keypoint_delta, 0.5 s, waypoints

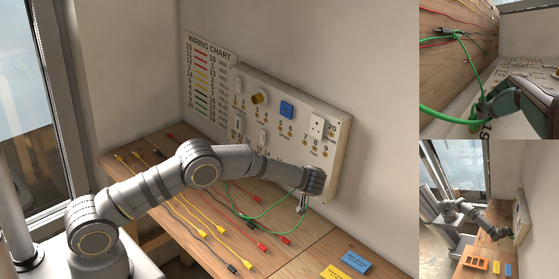R 270 861 1014, 51 73 45, -66 -1 75, 0, tips 20 32 103, 14 49 105, 6 38 53. Base. Camera 993, 0 57 82, 100 0 0

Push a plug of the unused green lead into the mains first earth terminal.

R498502500502500500502500500t497517492i503480490m500500501 B500500500
